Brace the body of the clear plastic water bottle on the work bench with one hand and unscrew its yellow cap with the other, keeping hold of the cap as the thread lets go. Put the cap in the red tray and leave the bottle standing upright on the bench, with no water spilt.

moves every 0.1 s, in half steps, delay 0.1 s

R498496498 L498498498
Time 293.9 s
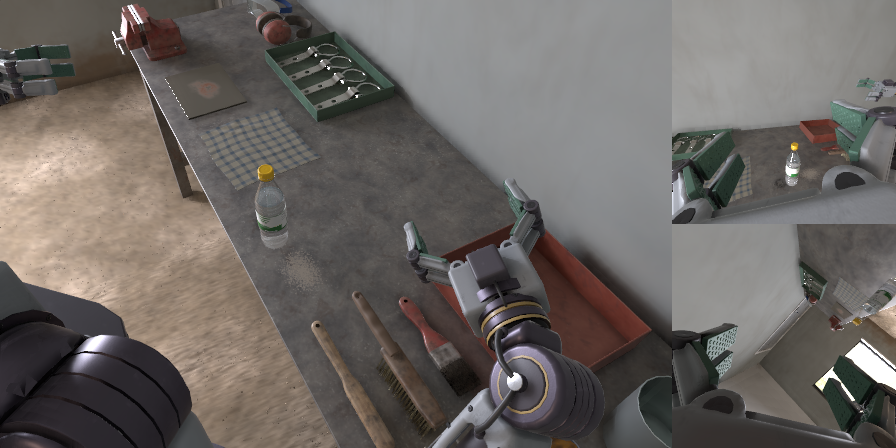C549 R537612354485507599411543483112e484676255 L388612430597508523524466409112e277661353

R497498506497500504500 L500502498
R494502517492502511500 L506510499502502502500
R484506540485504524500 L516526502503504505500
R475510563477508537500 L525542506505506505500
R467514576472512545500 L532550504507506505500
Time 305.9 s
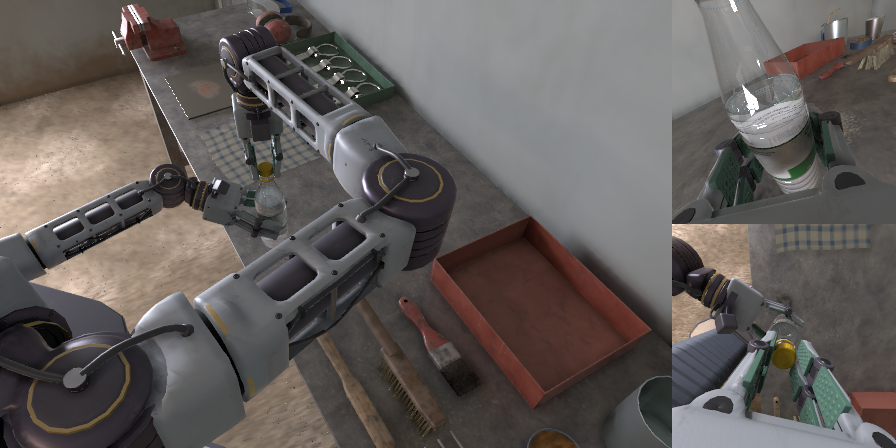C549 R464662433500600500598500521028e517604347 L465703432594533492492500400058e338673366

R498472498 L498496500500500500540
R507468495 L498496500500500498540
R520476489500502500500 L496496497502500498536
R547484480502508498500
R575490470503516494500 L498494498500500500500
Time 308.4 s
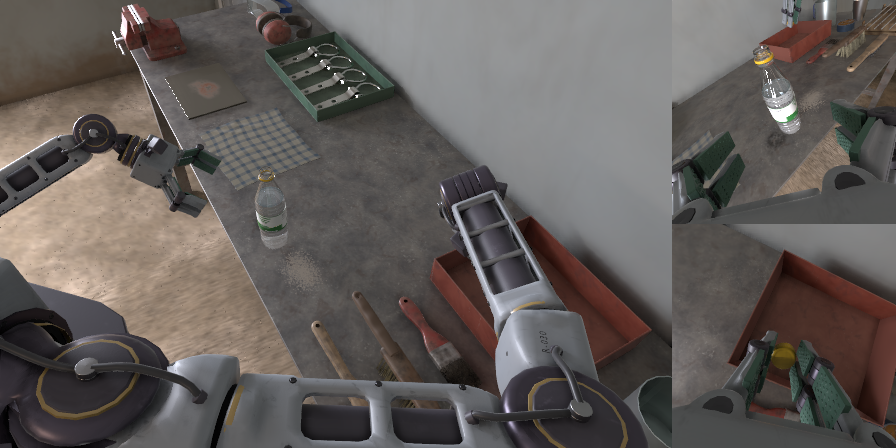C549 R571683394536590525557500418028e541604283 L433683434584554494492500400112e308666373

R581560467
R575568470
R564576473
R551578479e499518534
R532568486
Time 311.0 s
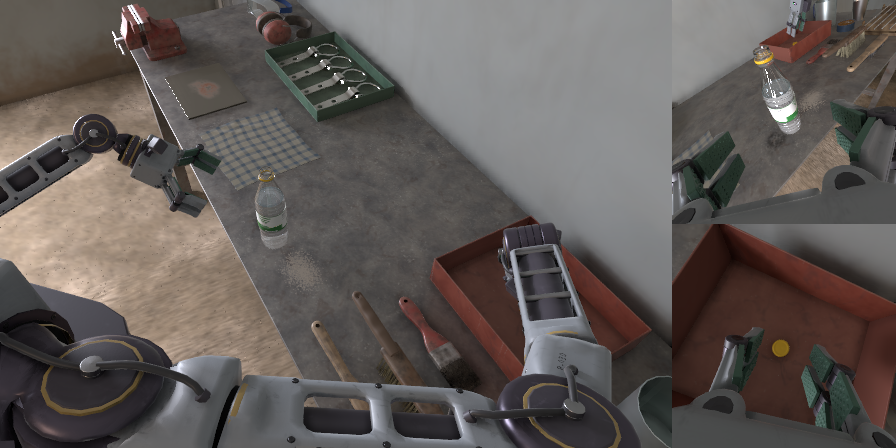C549 R593697384536590525558500418061e541606281 L433683434584554494492500400112e308667373

R485436490500500500500
R489454492
R491474495
hold
hold
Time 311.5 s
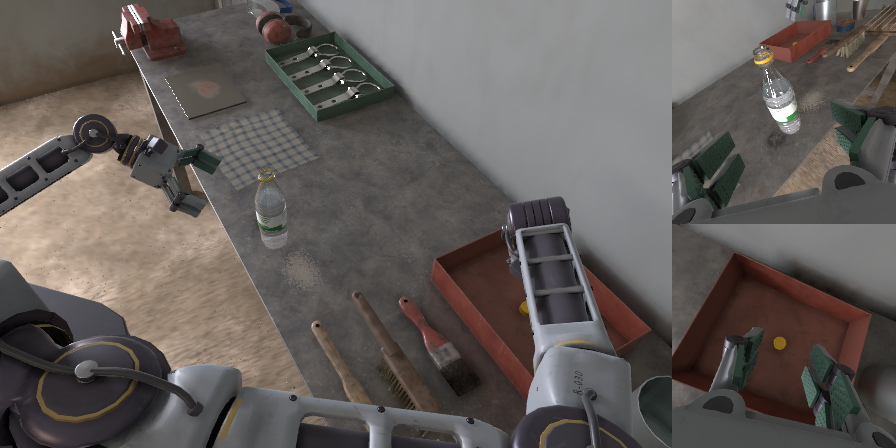C549 R590682382536590526558500418061e541602274 L433683434584554494492500400112e308667373

hold
R498496498
hold
hold
hold
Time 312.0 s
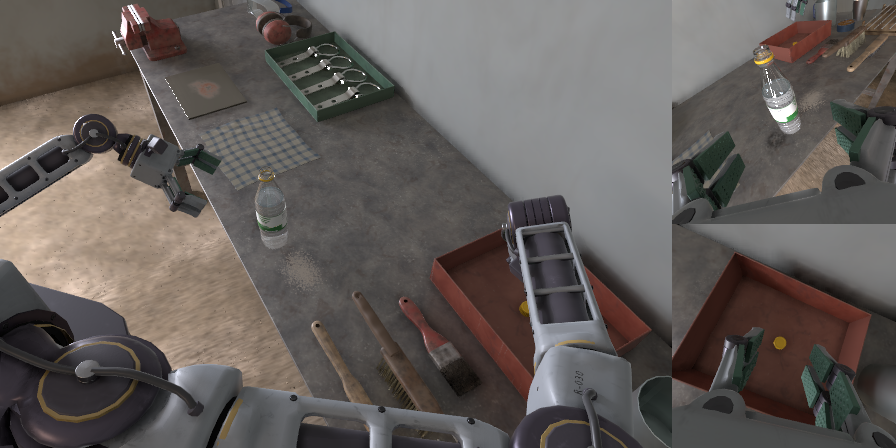C549 R590682382536590525558500418061e541602274 L433683434584554494492500400112e308667373

hold
hold
hold
hold
hold
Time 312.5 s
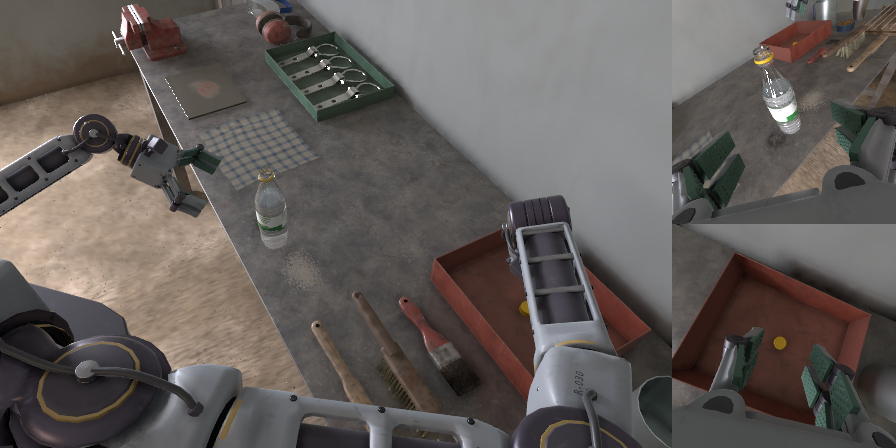C549 R590682382536590525557500418061e541602274 L433683434584554494492500400112e308667373

done
